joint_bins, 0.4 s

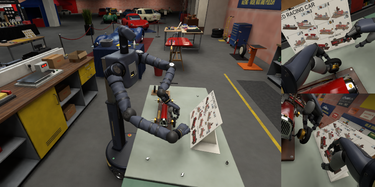R joints 40 29 -21 47 105 -77 -91, 619 -231 89, 15 50 -85, 27 81 53, 35, tips 15 13 124, 14 81 126, 6 43 74, -10 40 66, -22 39 59. L joints 78 2 -110 90 31 -73 130, 531 -121 110, 14 -32 -94, -96 -27 -5, 4, tips 15 -33 124, 16 -60 126, 7 -44 65, -10 -41 57, -22 -41 52. Torso joints 813. Base. Camera 700 -1112 892, -37 79 -49, 91 41 -3

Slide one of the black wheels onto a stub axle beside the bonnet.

128 128 128 128 128 128 128 92 128 128 128 128 128 128 128 128 128 128 128 128 128 128 128 128 128 128 128 128 128 128 9 127 141 132 126 116 132 128 128 129 128 128 129 128 128 129 128 128 128 128
